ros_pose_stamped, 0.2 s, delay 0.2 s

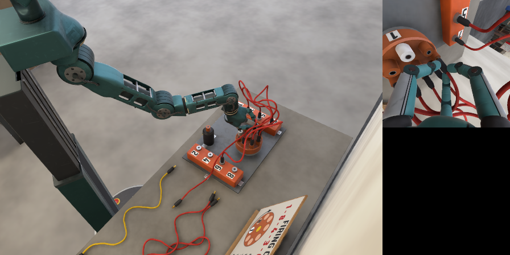R 682 -144 157, 71 -19 -68, 66 -16 73, 13, tips 0 -22 153, 9 5 149, -11 6 150. Base. Camera 149 -841 1180, 20 61 -77, 91 -40 -8
pose: {position: {x: 0.6818, y: -0.1444, z: 0.1566}, orientation: {x: 0.723, y: 0.563, z: 0.241, w: 0.319}}
gripper: {position: 0.0133}
thumb: {thumb_x: 0.0000, thumb_y: -0.0219, thumb_z: 0.1527}
index: {index_x: 0.0093, index_y: 0.0053, index_z: 0.1493}
middle: {middle_x: -0.0106, middle_y: 0.0061, middle_z: 0.1500}
base: {forward: 0.0000, left: 0.0000, turn_left: 0.000}

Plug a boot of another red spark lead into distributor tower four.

pose: {position: {x: 0.6880, y: -0.1459, z: 0.1451}, orientation: {x: 0.723, y: 0.563, z: 0.241, w: 0.318}}
gripper: {position: 0.0000}
thumb: {thumb_x: 0.0000, thumb_y: -0.0204, thumb_z: 0.1528}
index: {index_x: -0.0082, index_y: -0.0043, index_z: 0.1366}
middle: {middle_x: 0.0071, middle_y: -0.0037, middle_z: 0.1373}
base: {forward: -0.0001, left: 0.0000, turn_left: 0.000}
